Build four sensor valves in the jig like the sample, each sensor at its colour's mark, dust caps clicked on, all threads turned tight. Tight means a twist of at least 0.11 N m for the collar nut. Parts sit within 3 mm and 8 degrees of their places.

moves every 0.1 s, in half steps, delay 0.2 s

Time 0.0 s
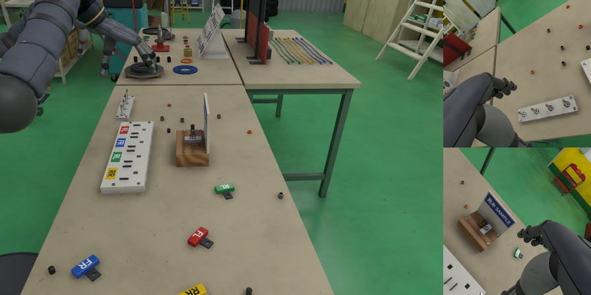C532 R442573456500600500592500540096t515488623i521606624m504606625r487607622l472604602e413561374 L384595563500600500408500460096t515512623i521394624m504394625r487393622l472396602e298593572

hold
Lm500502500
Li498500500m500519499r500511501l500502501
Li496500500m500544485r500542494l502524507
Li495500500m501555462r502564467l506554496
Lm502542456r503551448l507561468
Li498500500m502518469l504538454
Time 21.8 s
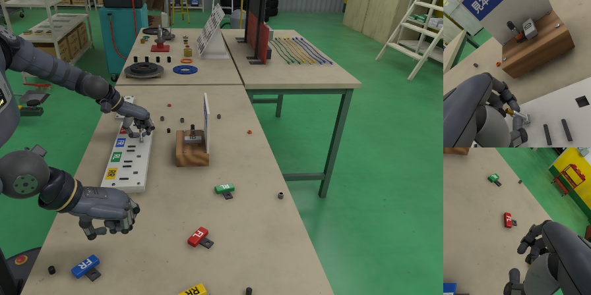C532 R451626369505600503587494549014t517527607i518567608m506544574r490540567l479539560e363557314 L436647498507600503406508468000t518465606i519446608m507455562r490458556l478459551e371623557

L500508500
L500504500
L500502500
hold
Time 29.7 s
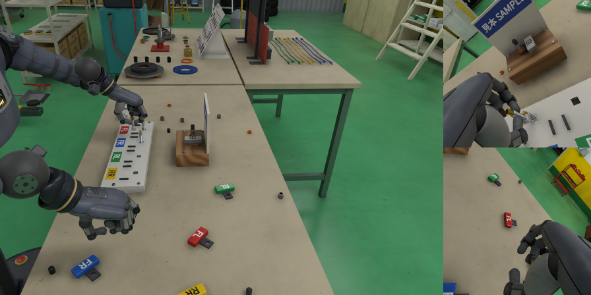C532 R451626369505600502587494549014t517527607i518567608m506544574r490540567l479539560e363557314 L432634493505600502403506475000t518466606i519446609m507455563r490457556l478458551e378620555

L518536452
L511526471
L504514486
hold
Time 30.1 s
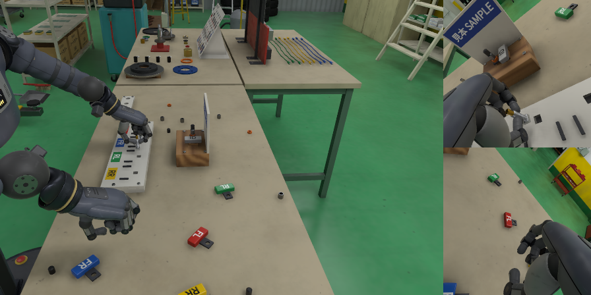C532 R451626368505600502587494549014t517527607i518567608m506544574r490540567l479539560e363557314 L438642478506600502403506475000t518466606i519446609m507455563r490457556l478458551e384624542

L500500500
hold
hold
L498504499503494499500
L497508498504490500500
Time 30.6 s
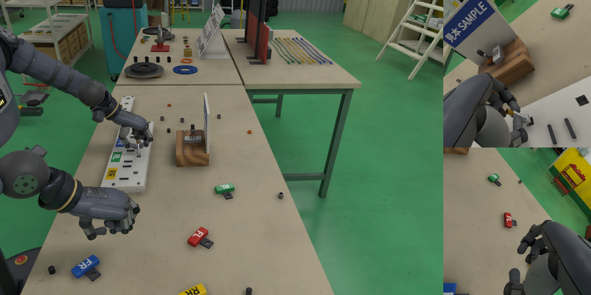C532 R451626369505600503587494549014t517527607i518567608m506544574r490540567l479539560e363557314 L438644476506600501403506475000t518466606i519446609m507455563r490457556l478458551e385625540

L498508496
L500506500e502496501
L501506503
L501506505
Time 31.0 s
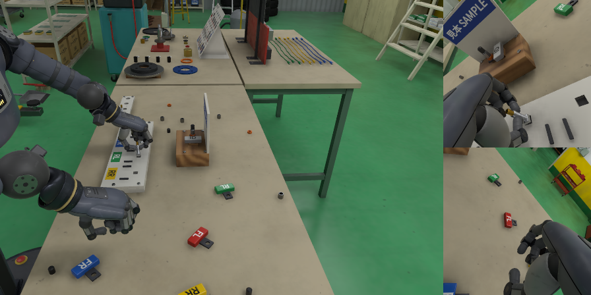C532 R451626369505600503587494549014t517527607i518567608m506544574r490540567l479539560e363557314 L438646475506600504405506471000t518466606i519446609m507455563r490457556l478458551e385626538

L501508503
L500508500
L500512500
L500514500
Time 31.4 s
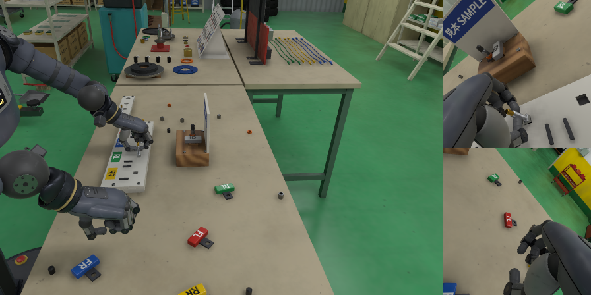C532 R451626369505600503587494549014t517527607i518567608m506544574r490540567l479539560e363557314 L438647476506600504405507471000t518466606i519446609m507455563r490457556l478458551e385626539

hold
hold
hold
Lt500495498i501505497
